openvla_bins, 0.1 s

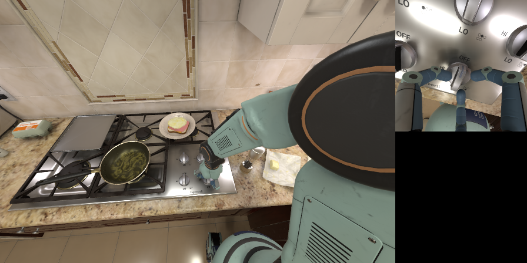R 55 218 620, -1 65 76, 100 7 -5, 38, tips 0 -27 133, 24 14 133, -24 14 132. Base. Head 5 50. Camera 635, 0 -64 -77

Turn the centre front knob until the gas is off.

127 126 126 128 129 129 98 128 126 130 128 128 128 128 128 128 128 128 128 128 128
